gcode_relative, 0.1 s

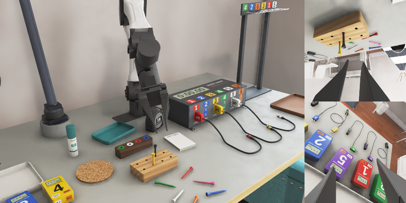R 282 -300 115, 85 7 -52, 43 -66 61, 75. L 374 155 104, 66 -26 -71, 54 82 20, 25. Camera 929 -305 462, -73 57 -36, 62 78 -2

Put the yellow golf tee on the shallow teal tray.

T2 G91 G1 X3.3 Y-10.4 Z-4.3 A-1.1 B1.6 C-0.1 S24.6
